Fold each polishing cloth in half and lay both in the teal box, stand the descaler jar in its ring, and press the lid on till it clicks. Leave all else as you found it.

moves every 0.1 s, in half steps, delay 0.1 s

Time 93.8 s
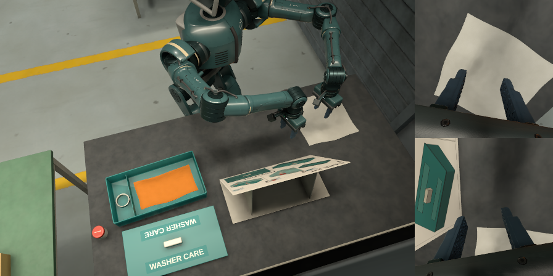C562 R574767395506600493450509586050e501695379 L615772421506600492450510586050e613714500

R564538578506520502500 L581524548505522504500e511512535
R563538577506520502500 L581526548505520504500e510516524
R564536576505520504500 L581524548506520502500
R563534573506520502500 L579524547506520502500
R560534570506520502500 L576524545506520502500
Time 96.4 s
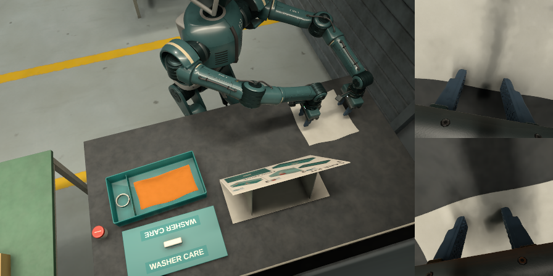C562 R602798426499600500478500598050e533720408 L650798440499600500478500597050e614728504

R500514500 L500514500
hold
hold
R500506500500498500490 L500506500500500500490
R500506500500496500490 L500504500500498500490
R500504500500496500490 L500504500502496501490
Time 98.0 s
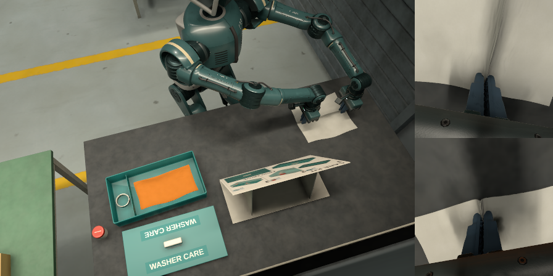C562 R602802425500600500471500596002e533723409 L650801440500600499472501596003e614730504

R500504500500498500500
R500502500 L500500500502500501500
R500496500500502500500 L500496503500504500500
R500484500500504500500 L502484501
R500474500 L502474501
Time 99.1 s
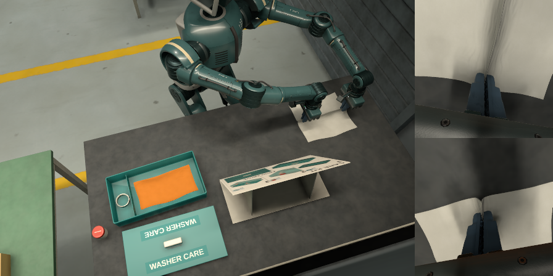C562 R602798425500600500472500596002e533720408 L650797440500600500472500596002e614728505

R500456500 L500456500
R500430500 L500430500
R498416499 L498416499e505454506
R494410495500498500500 L494408495500498500500
R485410487498496499500e480436483 L483410493498496499500
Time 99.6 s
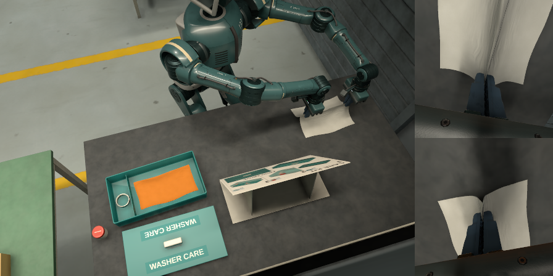C562 R602787426500600500472500596002e532713406 L650787440500600499472500596002e615722506

R467420474497492498500 L462420485497492498500
R452430458495488496500 L440432477495488496500
R435450443491484496500 L417450468492484494500
R426466435489482495500 L406466462489482495500e500476510
R420478433489482495500 L402478461489480495500e497478500
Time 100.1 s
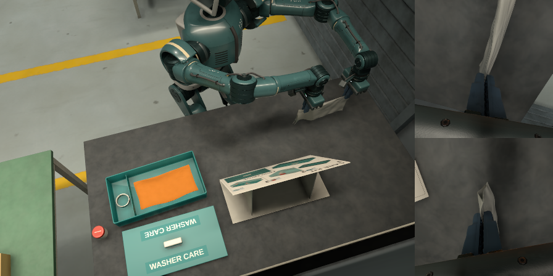C562 R592766417503600496464505593002e521697396 L639765435503600496464505593002e616712510

R420480433492480494500 L400480460489480495500e495482486
R419480432490480493500 L399480459489480495500e492484480
R419480432489480495500 L402480459489480495500e488480472
R420480433489480495500 L400480460489480495500
R421480431489480495500 L402480461489480495500
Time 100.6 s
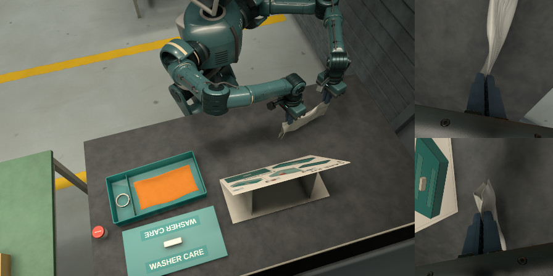C562 R572760399511599488449516584002e498689380 L613760424511599488449516585002e614707506

R420480430489482495500 L402478461489480495500
R419480432489482495500 L400478460489480495500
R419478432489480495500e387506483 L400478460489480495500e463472441
R420478433489480495500e387512490 L402480461489480495500e458470438
R421478431489482495500e387522495 L404480463489480495500e452472436
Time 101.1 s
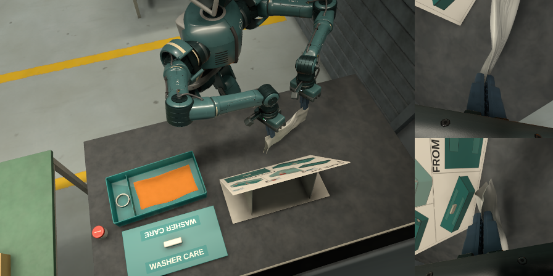C562 R551755381520596481436527572002e469690372 L588754414519596481436527572002e608701493

R425480436489482495500e391530501 L408480463489482495500
R439486448491486496500e415528505 L426484469492486494500
R457490464492490497500 L448488480494490495500
R480494480 L475494490496494499500
hold
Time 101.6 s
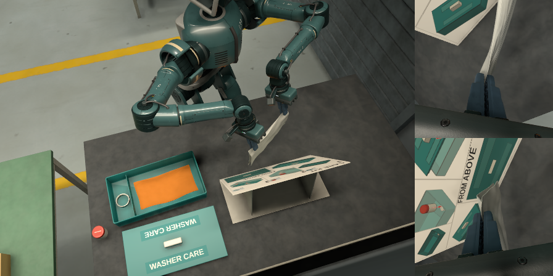C562 R534750367528593477428536560002e445696371 L567750406527593477429536561002e596696479

hold
hold
hold
hold
L500500500501498498500 B498497495
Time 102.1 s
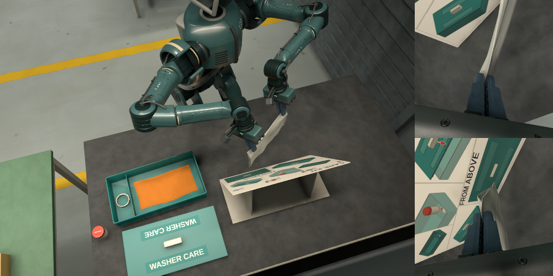C562 R534750366527593477428536559002e444696372 L566750405527593477428536560002e596696479

B494491482
B488484465
B482477450
B478472439
B475469432
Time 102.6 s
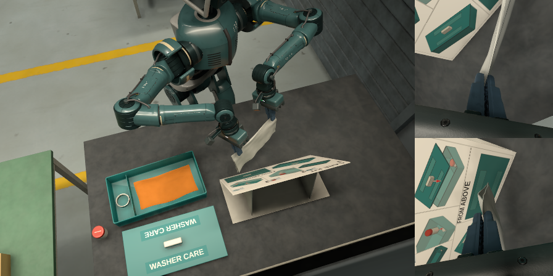C562 R515750362525593475433536566002e427696375 L551750398525593475433536565002e587696468

B475469431
B477471436
B481475446
B486481460
B492489477
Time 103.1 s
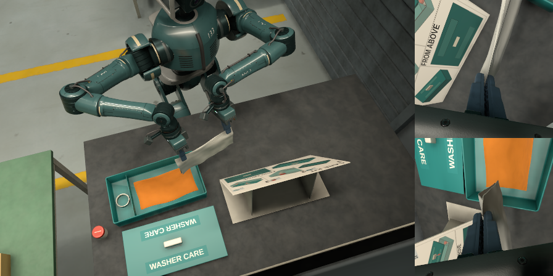C562 R465750358519593469450536579002e382697391 L507750385520593470450536579002e559695445

B500495489
B509493488
B520485476
B529475463
B534469455
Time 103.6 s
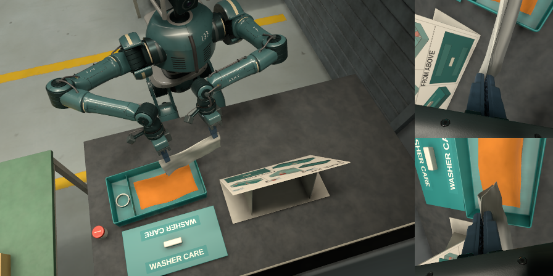C562 R453750357517593468455536582002e370696394 L498749381517593468455536582002e551695435

B535468453
B532472457
B525479467
B514487480
hold
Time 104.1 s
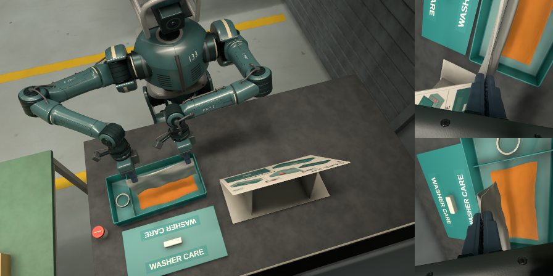C562 R424751336512593466469536588002e350696388 L472750353512593467469536588002e535695401

hold
hold
hold
hold
hold
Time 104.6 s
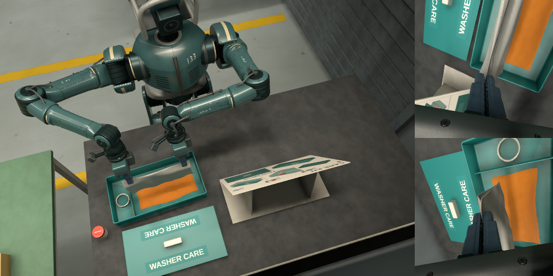C562 R422750336511593466470536588002e348696388 L470750352512593466470536588002e533695399

hold
hold
hold
hold
hold
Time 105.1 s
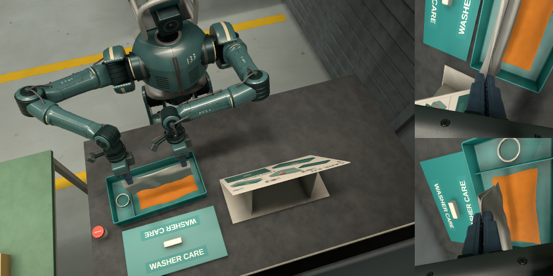C562 R422750336511593466470536588002e348696388 L470750352512593466470536588002e533695399

hold
hold
hold
R505516486497500498500 L507516487497500498500
R513536472492500497500 L513536472492502497500
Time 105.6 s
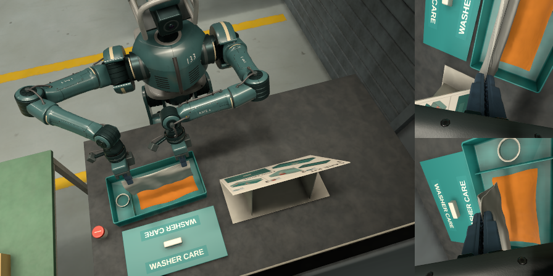C562 R422750336511593466470536588002e348696388 L469750352512593466470536588002e533695399

R520560455490500497500 L518560454490502497500
R522574449488500496500 L524574446488502496500
R518578458491500496500 L520578458490502497500
R511574478e515520479 L511574478494500498500
R500568503e508516489 L500568503500500500500
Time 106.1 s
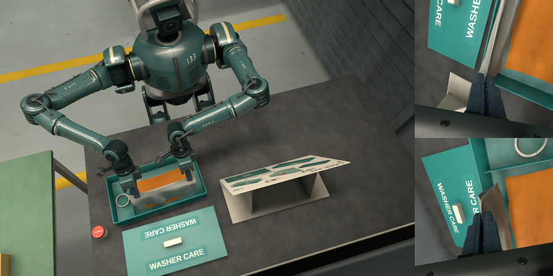C562 R426765326514590459472544585002e353701382 L474765342514590459472544586002e534704396

R494560523504500501500e498518496 L492560521504500501500e498526496
R489552536509500501500e489530502 L489550536508500503500e500520497
R487544542512500504500e486530505 L486544544512500504500e500516497
R483542547512500504500 L486542547514500505500
R486540547512500504500 L485542548514500505500
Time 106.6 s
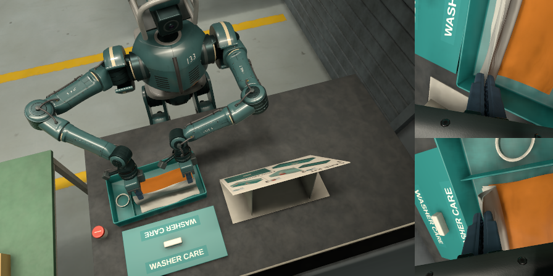C562 R424780331512592463471539587002e352707381 L472780347512592463471539587002e534711395

R485542548514500505500 L485540548514500505500
R484540546514500505500 L485540548515500503500
R483542547514500505500e491526506 L486540547513500502500
R486540547512500504500e491528506 L486542547512502504500
R487538542512500504500 L487538542512500504500
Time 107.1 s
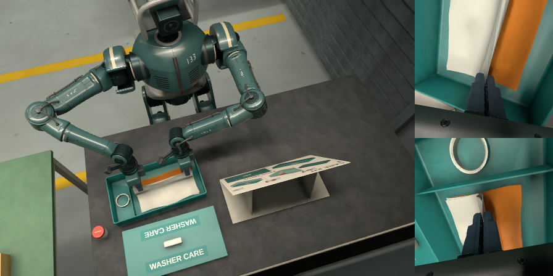C562 R421790342509596472470529591002e350712382 L469789358509596473470529591002e533717395

R490530535510500503500 L489530536510500503500
R492518521 L492518521506500502500
R497506508
L500500500
hold
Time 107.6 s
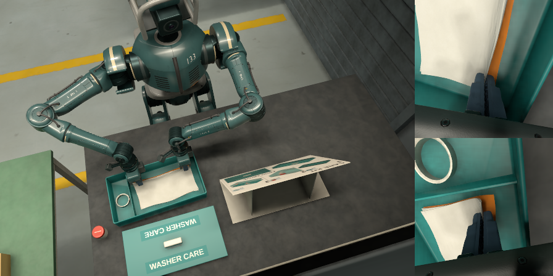C562 R418797351507598480469521593002e348715383 L466797367507598480469521593002e533721394

hold
hold
hold
R502500501 L503500500
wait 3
R499500502500500500509 L499498502500500500510
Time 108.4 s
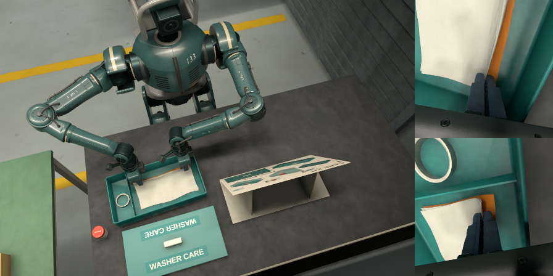C562 R418797351507598480469521593002e348715383 L466797367507598480469521593002e533721394

R499498502500500500519 L499498504500500500520
R498496503 L499496504
R500494503 L500496503
R500494503 L499494502
R500490500 L499490502
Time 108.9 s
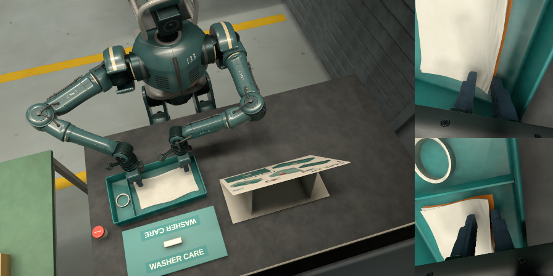C562 R418796351507598480469521593021e348715383 L466796367507598480469521593022e533721395

R500476500 L500476500
R500462500500500500503 L500462500
R500444500 L500444500500500500503
R500430497500500500512 L500428497500500500511e505456504
R500416497 L501418496e508450506
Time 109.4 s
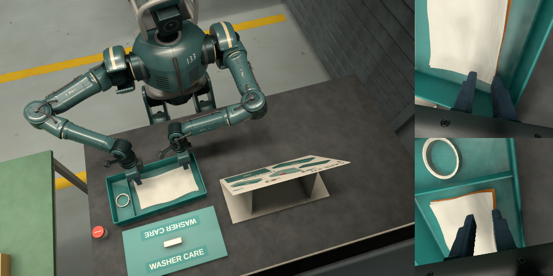C562 R418791351507598480469521593024e346713385 L466790367506598480469521593022e534717395

R501410498502500501512 L501412496500500500513e507450507
R502408497 L502408497e504452508
R502412494500500500508 L501410496500500500508
R501430496 L501428496
R500452497 L500452497
